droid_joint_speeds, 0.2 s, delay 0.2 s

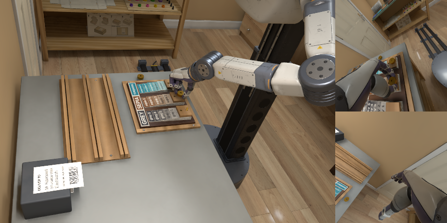R joints 92 41 -79 120 -118 92 -104, 520 -114 358, 0 0 -100, 100 0 0, 96, tips 15 -12 123, 21 106 124, 4 106 125, -13 107 122, -28 104 102. L joints 52 62 -92 118 65 -32 -15, 380 157 46, 0 0 -100, -32 95 0, 18, tips 16 -29 124, 23 -62 125, 6 -62 125, -9 -40 58, -21 -41 53. Torso joints 805. Camera 799 936 731, -33 -67 -67, -94 29 17

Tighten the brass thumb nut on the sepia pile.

[0.00, 0.00, 0.00, 0.00, 0.00, 0.00, 0.00, 0.00, 0.000, 0.000, 0.000, 0.000, 0.000, 0.000, 0.000, 0.000, 0.000, 0.000, 0.000, 0.000, 0.000, 0.000, 0.000, 0.06, -0.35, 0.16, -0.48, 0.97, -0.95, -1.92, 0.96, 0.000, 0.000, 0.000, 0.000, 0.000, 0.000, 0.000, 0.000, 0.000, 0.000, 0.000, 0.000, -0.002, -0.005, -0.003, 0.000]
